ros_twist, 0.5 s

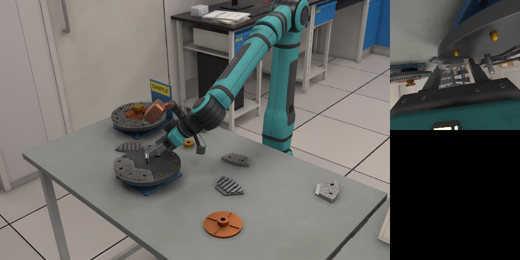R 570 -180 66, 28 -74 -61, 94 35 0, 62. Camera 1467 632 753, -72 -52 -46, -57 82 -4

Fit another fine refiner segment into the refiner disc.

twist: {linear: {x: 0.000, y: -0.001, z: 0.013}, angular: {x: 0.00, y: 0.00, z: 0.00}}
gripper: {position: 0.072}
